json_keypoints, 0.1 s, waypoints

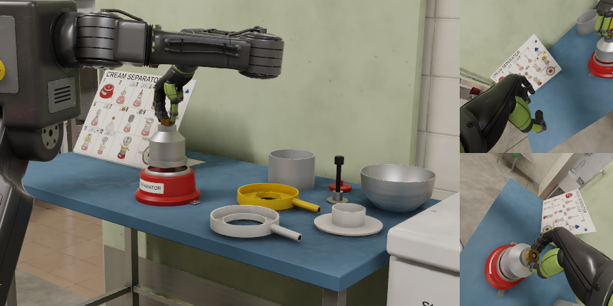R 450 -195 211, 1 -1 -100, 62 78 -1, 26, tips 15 27 124, 24 68 125, 6 67 125, -10 40 58, -21 41 52. L 494 143 314, -1 -1 -100, -87 49 1, 25, tips 16 -19 106, 17 -74 107, 7 -43 74, -10 -40 66, -21 -40 59. Base. Camera -1216 -840 524, 94 27 -22, 28 -96 1
{"right": {"points": [449.8, -193.6, 331.3, 436.1, -213.1, 211.5, 464.9, -177.0, 211.2], "thumb": [14.9, 26.6, 124.1], "index": [24.2, 68.2, 125.2], "middle": [6.4, 67.2, 125.0], "ring": [-9.5, 40.3, 57.9], "little": [-21.2, 40.6, 52.2]}, "left": {"points": [495.3, 143.8, 434.2, 474.1, 154.3, 314.4, 513.2, 132.2, 314.0], "thumb": [16.5, -18.8, 106.2], "index": [16.7, -74.4, 107.3], "middle": [6.7, -43.1, 73.8], "ring": [-9.7, -40.2, 66.3], "little": [-21.2, -39.5, 59.4]}, "base": [0.0, 0.0, 0.000]}

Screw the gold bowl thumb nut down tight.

{"right": {"points": [450.9, -192.9, 331.4, 436.9, -202.8, 211.5, 464.8, -186.2, 211.3], "thumb": [17.2, 41.1, 120.2], "index": [22.8, 60.7, 123.7], "middle": [6.1, 60.8, 123.1], "ring": [-9.6, 40.9, 57.5], "little": [-21.2, 41.5, 51.1]}, "left": {"points": [495.8, 144.6, 434.2, 473.5, 154.7, 314.5, 513.6, 132.3, 313.9], "index": [16.6, -74.3, 108.2], "middle": [6.7, -43.1, 73.9], "little": [-21.1, -39.5, 59.5]}}
